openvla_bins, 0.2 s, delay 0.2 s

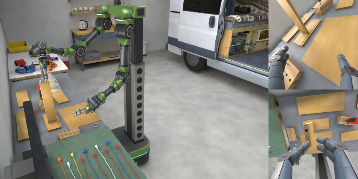R -689 -89 1676, 1 92 39, -49 -34 81, 17, tips 0 -18 146, 12 17 147, -12 16 146. L -440 196 1774, -81 45 38, 45 5 89, 126, tips 0 75 145, 12 -74 147, -12 -74 147. Base. Camera 1045, -1 -90 -43

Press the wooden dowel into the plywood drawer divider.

127 114 121 128 128 128 57 128 128 128 128 128 128 128 128 128 125 128 117 140 108 108 220 128 120 128 128 136 128 128 136 128 128 128 128
